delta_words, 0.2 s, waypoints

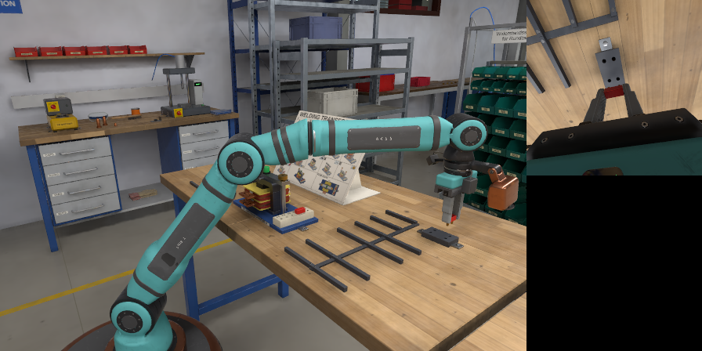R 482 417 884, 0 100 0, 83 0 55, 31. Base. Camera 495, -1 31 95, 100 3 0

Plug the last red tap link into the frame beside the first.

R left 9 up 10 away 2 close 10 B500500500
